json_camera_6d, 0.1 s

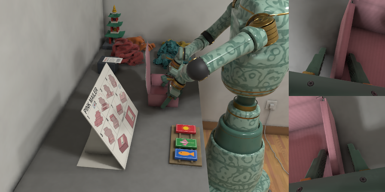R 111 -78 1801, -52 74 44, 5 -48 87, 46. L 99 38 1605, -51 73 46, 7 -49 87, 46. Base. Camera 1659, 2 -86 -50
{"right": {"position": [0.111, -0.078, 1.801], "rotation": [-0.855, -0.472, -0.214, 0.048, -0.484, 0.874], "gripper": 0.046}, "left": {"position": [0.099, 0.038, 1.605], "rotation": [-0.859, -0.470, -0.203, 0.065, -0.494, 0.867], "gripper": 0.046}, "base": [0.000, 0.000, 0.000]}

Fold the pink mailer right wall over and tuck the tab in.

{"right": {"position": [0.109, -0.081, 1.801], "rotation": [-0.843, -0.487, -0.228, 0.046, -0.488, 0.872], "gripper": 0.046}, "left": {"position": [0.096, 0.039, 1.603], "rotation": [-0.844, -0.492, -0.215, 0.065, -0.492, 0.868], "gripper": 0.046}, "base": [0.000, 0.000, 0.000]}
